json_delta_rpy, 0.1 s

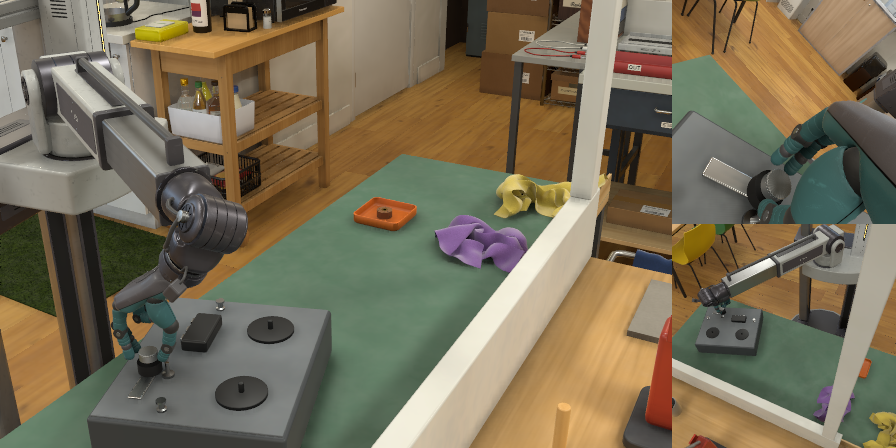R 502 -485 125, 1 0 -100, -100 -6 -1, 32, tips 15 24 122, 24 71 123, 7 71 123, -9 31 77, -19 32 69. Base. Camera 1106 -1296 777, -33 84 -43, 93 36 -1

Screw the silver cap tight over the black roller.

{"arm": {"position": {"x": 1.1, "y": 0.9, "z": -0.3}, "rotation": {"roll": 0.0, "pitch": 0.0, "yaw": 0.5}, "grip": 0.35}}
